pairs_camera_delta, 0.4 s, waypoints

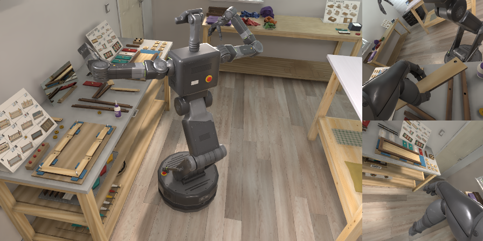R 259 -639 2047, -1 79 62, -72 -43 54, 96, tips 15 -12 123, 21 106 124, 4 106 125, -13 107 122, -28 104 102. L -500 -303 1818, -2 78 62, -91 24 -34, 33, tips 15 -23 124, 24 -71 125, 6 -71 125, -9 -36 61, -21 -40 53. Base. Camera 1119, 1 -79 -62

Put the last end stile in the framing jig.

R: position x=+0 y=+0 z=-1 thumb thumb_x=+0 thumb_y=+0 thumb_z=+0 index index_x=+0 index_y=+0 index_z=+0 middle middle_x=+0 middle_y=+0 middle_z=+0 ring ring_x=+0 ring_y=+0 ring_z=+0 little little_x=+0 little_y=+0 little_z=+0 | L: position x=-32 y=+132 z=-76 rotation rx=+0.0 ry=-20.0 rz=-16.4 grip=-15 thumb thumb_x=+1 thumb_y=-16 thumb_z=-4 index index_x=-1 index_y=+9 index_z=-2 middle middle_x=+0 middle_y=+8 middle_z=-2 ring ring_x=+0 ring_y=+0 ring_z=+0 little little_x=+0 little_y=+0 little_z=+0 | base forward=+0 left=+0 turn_left=+0.0
